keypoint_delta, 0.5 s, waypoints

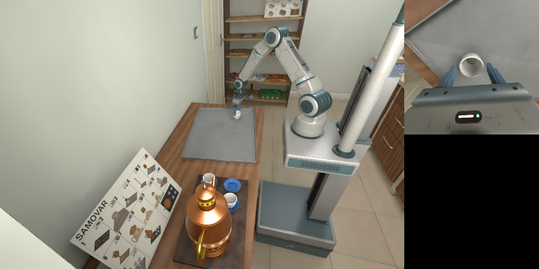R 188 766 1246, -9 99 5, -51 0 -86, 71. Camera 827, -5 61 79, 100 8 0

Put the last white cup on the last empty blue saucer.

R500517500499499501499500501
